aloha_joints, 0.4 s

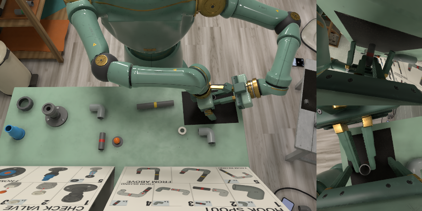R joints 112 -18 -85 67 -115 87 -37, 501 242 16, -3 37 -93, 100 10 0, 105. L joints 38 74 -14 113 157 -80 -45, 495 255 49, 5 -90 -44, 100 7 -3, 19. Torso joints 84. Base. Camera 893 80 867, -41 -3 -91, -1 100 -3
[0.661, 1.292, -0.238, 1.965, 2.740, -1.399, -0.793, 0.18, 1.957, -0.316, -1.489, 1.166, -2.008, 1.514, -0.640, 0.96, 0.084, 0.000, 0.000, 0.000]

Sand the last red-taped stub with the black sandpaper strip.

[0.701, 1.258, -0.264, 1.931, 2.738, -1.429, -0.765, 0.00, 1.956, -0.317, -1.495, 1.170, -2.015, 1.509, -0.635, 0.96, 0.083, 0.000, 0.000, 0.000]
